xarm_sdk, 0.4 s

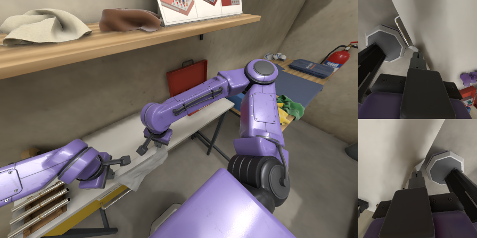R 378 -146 93, 18 0 -98, -81 -57 -15, 2. L 378 66 93, 18 0 -98, 81 -56 15, 2. Base. Head -38 48. Camera 112 -49 556, 53 -41 -74, -62 -79 0
right.set_servo_cartesian([378.2, -146.4, 93.4, -171.5, -5.8, -55.8])
right.set_gripper_position(22)
left.set_servo_cartesian([377.6, 66.0, 93.3, 171.4, -5.6, 56.3])
left.set_gripper_position(17)
base.move(0.0, 0.0, 0.0)
head.move(-38.1, 48.0)

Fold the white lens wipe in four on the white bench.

right.set_servo_cartesian([432.6, -148.0, 74.5, -170.3, -6.6, -57.9])
right.set_gripper_position(4)
left.set_servo_cartesian([431.9, 68.6, 73.9, 170.6, -6.2, 58.5])
left.set_gripper_position(2)
base.move(-0.1, 0.0, 0.0)
